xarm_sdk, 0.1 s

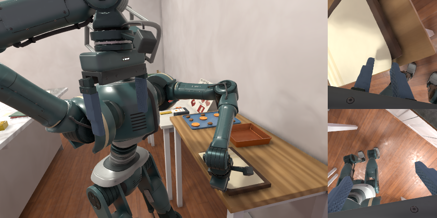R 294 -295 432, 0 0 -100, 0 -100 0, 110. L 412 69 44, 2 54 -84, -2 -84 -54, 29. Base. Camera 546 -541 563, -51 79 -33, 85 52 -5
right.set_servo_cartesian([294.1, -294.8, 432.4, -180.0, -0.1, -0.1])
right.set_gripper_position(850)
left.set_servo_cartesian([411.6, 68.8, 44.4, -147.4, 0.0, -1.6])
left.set_gripper_position(224)
base.move(0.0, 0.0, 0.0)

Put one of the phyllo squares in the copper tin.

left.set_servo_cartesian([411.7, 69.1, 44.4, -147.3, 0.0, -1.6])
left.set_gripper_position(189)
base.move(-0.1, 0.0, 0.0)
